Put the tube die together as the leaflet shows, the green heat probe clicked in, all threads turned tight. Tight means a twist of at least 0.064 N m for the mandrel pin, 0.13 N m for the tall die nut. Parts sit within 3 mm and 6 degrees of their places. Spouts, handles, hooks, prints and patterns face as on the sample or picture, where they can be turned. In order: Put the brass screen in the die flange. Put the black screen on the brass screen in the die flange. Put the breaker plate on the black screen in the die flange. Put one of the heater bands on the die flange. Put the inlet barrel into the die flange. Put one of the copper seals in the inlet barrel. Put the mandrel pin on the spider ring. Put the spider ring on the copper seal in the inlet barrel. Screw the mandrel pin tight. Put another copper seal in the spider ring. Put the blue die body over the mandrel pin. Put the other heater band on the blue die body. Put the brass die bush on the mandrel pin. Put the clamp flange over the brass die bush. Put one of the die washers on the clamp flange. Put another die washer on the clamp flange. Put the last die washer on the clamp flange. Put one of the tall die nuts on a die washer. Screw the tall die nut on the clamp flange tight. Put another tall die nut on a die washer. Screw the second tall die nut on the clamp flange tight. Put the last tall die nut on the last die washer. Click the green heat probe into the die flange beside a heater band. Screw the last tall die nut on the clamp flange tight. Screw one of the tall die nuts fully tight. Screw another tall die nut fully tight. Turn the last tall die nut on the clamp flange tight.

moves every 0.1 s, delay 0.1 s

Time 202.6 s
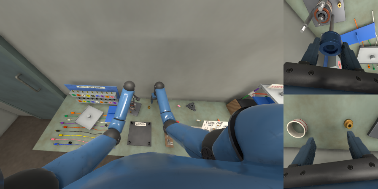C555 R535701372500600499402500481072e546647293 L471676364480596520432501427049e460642279

L511502506
L504499502500501500500
hold
hold
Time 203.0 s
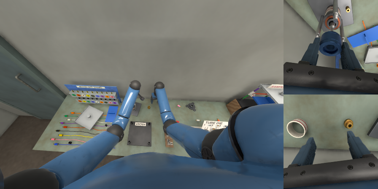C555 R535701372500600499402500481072e546647293 L478678368479596521427499431049e464640282

hold
L499505500
L499512500
L499522499
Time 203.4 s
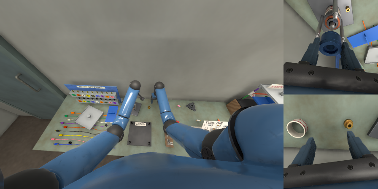C555 R535701372500600499402500481072e546647293 L477679368479596521427499431049e464640282

L500528499
L500525499
L500518500
L500514500
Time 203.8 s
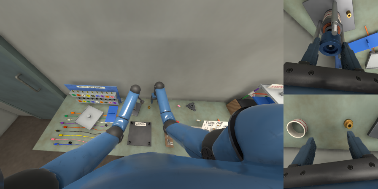C555 R535701372500600499402500481072e546647293 L477690368479596521427499431049e463641280

L500512499
L501510499
L501509499
L500504499
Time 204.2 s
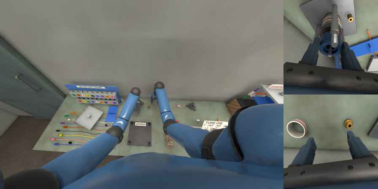C555 R535701372500600499402500481072e546647293 L477697368479596521427499431049e463641280

hold
hold
hold
R500500500 L500499499
L500496500
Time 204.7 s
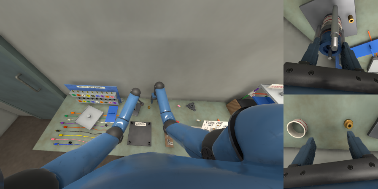C555 R535701372500600500402500481072e546647293 L477697368480596521427500431049e463641280

L500493500
L500491500
hold
hold
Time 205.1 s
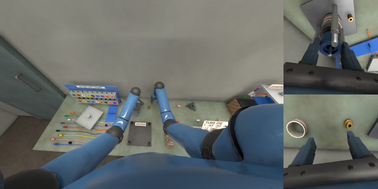C555 R535701372500600499402500481072e546647293 L477695367479596521427499431049e463641280

hold
L500498500
hold
hold
L500497500
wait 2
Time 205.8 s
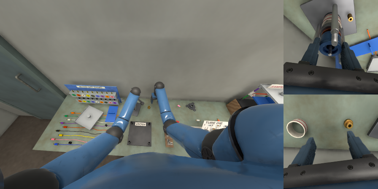C555 R535701372500600499402500481072e546647293 L477695368479596521427499431049e463641280

hold
L500501500
L499503500
L499504500
L500505500
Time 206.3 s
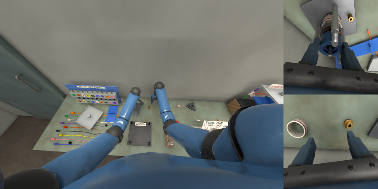C555 R535701372500600499402500481072e546647293 L477696368479596521427499431049e463641280

hold
hold
hold
L499501500500501500510
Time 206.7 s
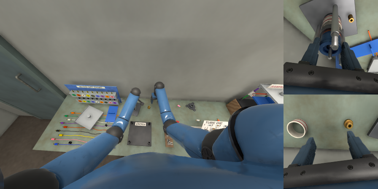C555 R535701372500600500402500481072e546647293 L477697368479596521427499431049e463641280

L499501500500501500506
L499501500500500500500
hold
R502501500 L500496500
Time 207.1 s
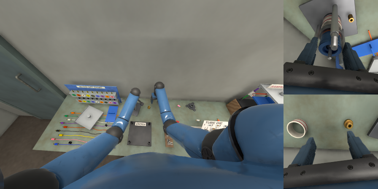C555 R535701372500600500402500481072e546647293 L477698368480596521427499432055e463641280

R507503500501500500500 L500490500
R516506500 L501478499
R526510501501500500500 L501464499
R534514502502500500500 L494460493499501499482
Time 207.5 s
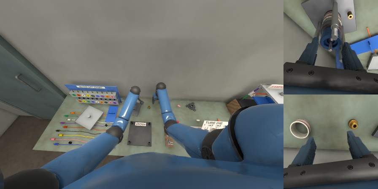C555 R540703372500600500402500481072e548648292 L477691368480596521427500432055e463641280

R539516502502500500500 L483467482498503497500
R540516502502500500500 L473478472496505495500
R536515502502500500500 L467488465495507495500
R528512501502500500500 L464498461494509495500
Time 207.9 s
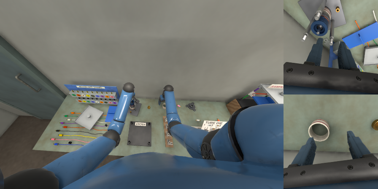C555 R556710373499600503402500481072e553648291 L469678359486597519423502436037e458644276

R519507501 L463507460494510495500
R511503500 L464511462494510495500
R504501500 L467513465495510496500
L474511471496508497500
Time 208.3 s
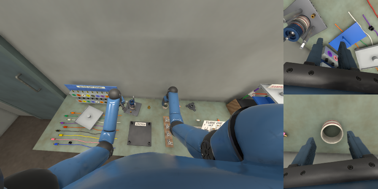C555 R564713374499600504402500481072e556648292 L453680343496599513414503448037e450651263

L483508481497505498500
L491504490498502499500
L496502496
hold
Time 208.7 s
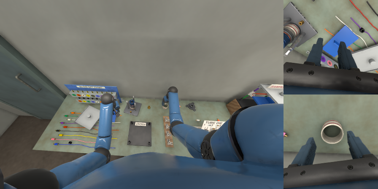C555 R564713374499600504402500481072e556648292 L447683335500600509411504454037e447653255

hold
L500499500
R499502499
R498506498
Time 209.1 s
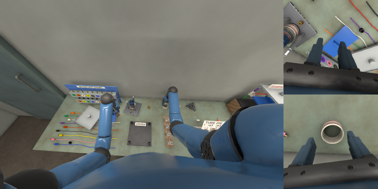C555 R564714374499600504402500481072e556648292 L447683335500600509411504454037e447653255

R498511498
R499515498
R499515498
R499512499
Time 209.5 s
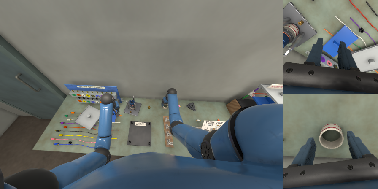C555 R563719373499600504402500481072e556648292 L447683335500600509411504454037e447653255

R500507500
R500503500
hold
hold
R500500500500500500473
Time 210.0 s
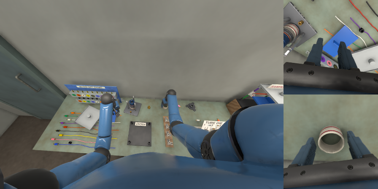C555 R563722373499600504402500481072e556648292 L447683335500600509411504454037e447653255

hold
hold
hold
hold
hold
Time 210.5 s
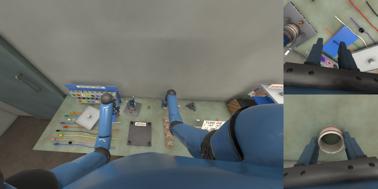C555 R563722373499600504402500481057e556648292 L447683335500600509411504454037e447653255

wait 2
R500493500
R499485500
R492476499500498500500
R483468499500496501500
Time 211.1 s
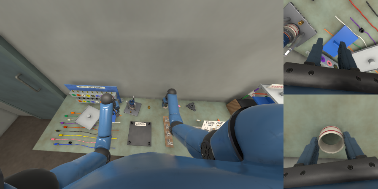C555 R562718373499600504402500480057e556648291 L447683335500600509411504454037e447653255

R472466499500494501500
R463468499499492500500
R458469500499492500500
R457469500500492501500
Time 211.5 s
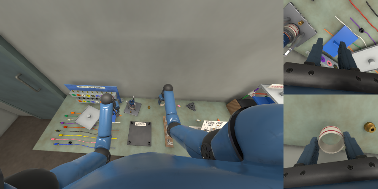C555 R549703372499600504404500471057e552649290 L447683335500600509411504454037e447653255

R458470499500491501500
R458470499501491501500
R457470500501492501500
R457471500500492501500
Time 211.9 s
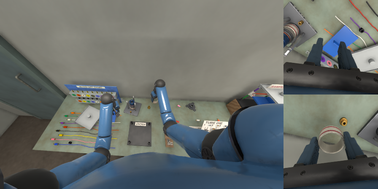C555 R530690372497600505409499458057e546648291 L447683335500600509411504454037e447653255

R456473499500491501500
R455473499501491501500
R454476498501491500500
R453479498500491500500
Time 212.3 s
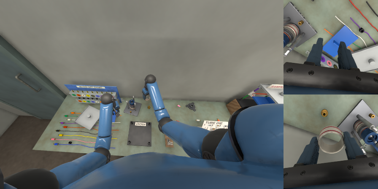C555 R511678371496600506415499447057e539645296 L447683335500600509411504454037e447653255

R452487496499492500500
R451495495499492499500
R454504494500492499500
R460509494500494499500
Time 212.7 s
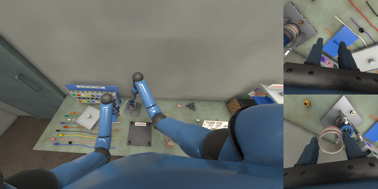C555 R489674369497600504423500436057e528640300 L447683335500600509411504454037e447653255

R471508495499496500500
R483505496500497500500
R493503498
hold
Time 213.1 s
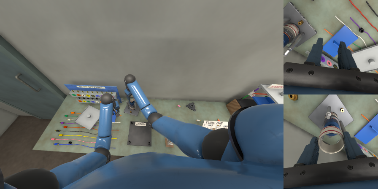C555 R478677367498600503427501432057e522637300 L447683335500600509411504454037e447653255

hold
R500499500
R500500500
R500505500
R500511500
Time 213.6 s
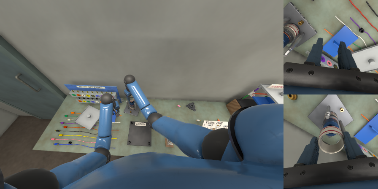C555 R478677367497600504427500432057e522637300 L447683335500600509411504454037e447653255

R500519500
R500525500500499501500
R500523499
R500517499500500500500
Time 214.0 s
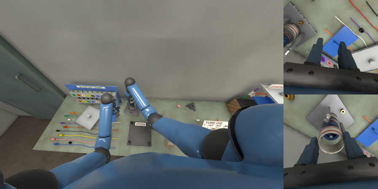C555 R478685367497600503427500431057e523638299 L447683335500600509411504454037e447653255

R500514500
R500513500
R500513500
R500512499
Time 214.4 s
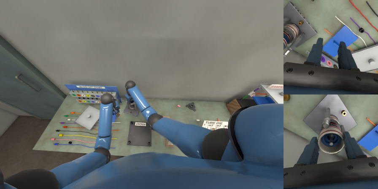C555 R478693367497600503427500431057e523639299 L447683335500600509411504454037e447653255

R500511499
R500510500
hold
hold
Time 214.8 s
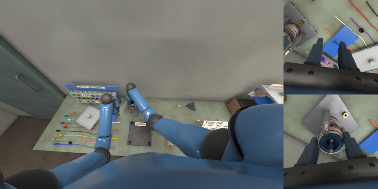C555 R478698367497600503427500431057e523639298 L447683335500600509411504454037e447653255

hold
hold
R500500500500500500510
R500500500500500500505
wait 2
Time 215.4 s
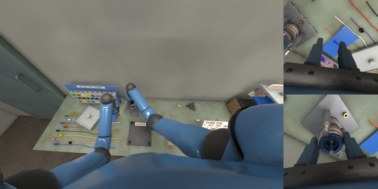C555 R478698367497600503427500431057e523639299 L447683335500600509411504454037e447653255

hold
hold
R500497499
R500491499
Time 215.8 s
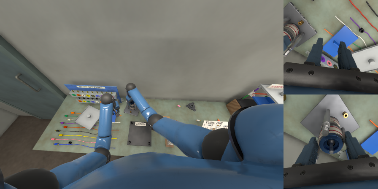C555 R478698368497600503427500431062e523639299 L447683335500600509411504454037e447653255

R500480500
R500468500
R507463500500501500473
R520466500500504500500
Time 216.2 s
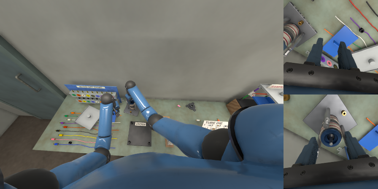C555 R478690367497600503427500431062e523639299 L447683335500600509411504454037e447653255

R533475500500507501500
R543485500500509501500
R548498500500510501500
R546512501500511500500
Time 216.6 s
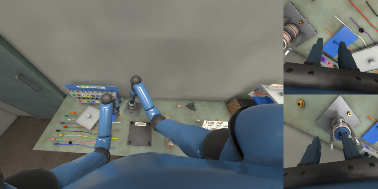C555 R491678368496600504421499438041e529642297 L447683335500600509411504454037e447653255

R540526502501513500500
R532536503501513500500
R526542503501513500500
R522544503502514500500
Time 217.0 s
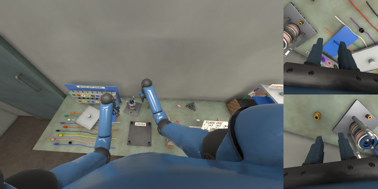C555 R508688369496600506411499454035e538647292 L447683335500600509411504454037e446653255

R520543503502513500500
R518540502502512500500
R514532502502510500500
R509521501501506500500
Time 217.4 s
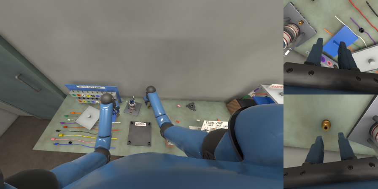C555 R517707370497600508404500473035e542649288 L447683335500600509411504454037e447653255

R505511500500503500500
hold
hold
hold
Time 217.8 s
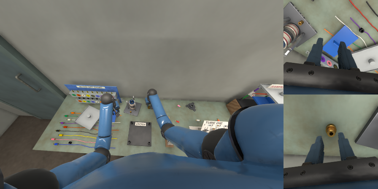C555 R520714370498600509402500479035e543649288 L447683335500600509411504454037e447653255

hold
R499505501
R499511501
R499516501
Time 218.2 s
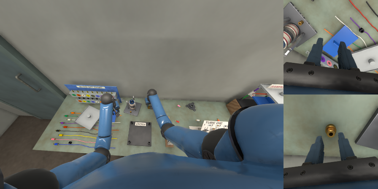C555 R520715371498600509402500479035e542649288 L447683335500600509411504454037e447653255

R499518500
R500516499
R500512499
R500506500
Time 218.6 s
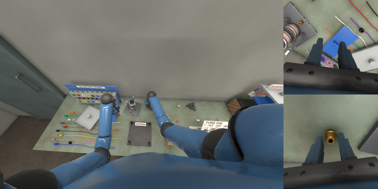C555 R520723371498600509402500479035e542648290 L447683335500600509411504454037e447653255

hold
R500500500
R500500500501500500474
hold
hold
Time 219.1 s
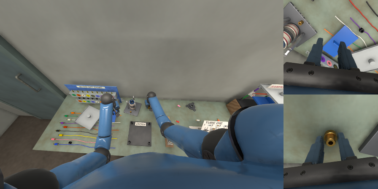C555 R520724371498599510402500479035e542648290 L447683335500600509411504454037e447653255

hold
hold
hold
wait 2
R500493499
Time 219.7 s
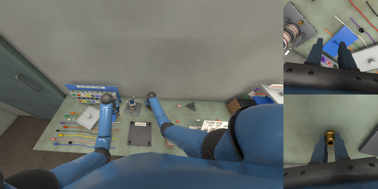C555 R520724371498599510402500479020e542648290 L447683335500600509411504454037e447653255

R499484500
R495470501500498500500
R490459500499495499500
R484452499499492499500
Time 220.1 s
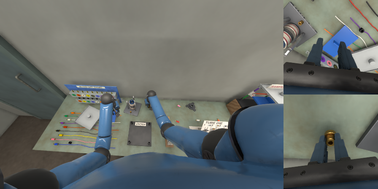C555 R519717371497599510403500477020e542649288 L447683335500600509411504454037e447653255

R480450500500490500500
R478450500500489500500
R477450500499488499500
R475451500499488499500
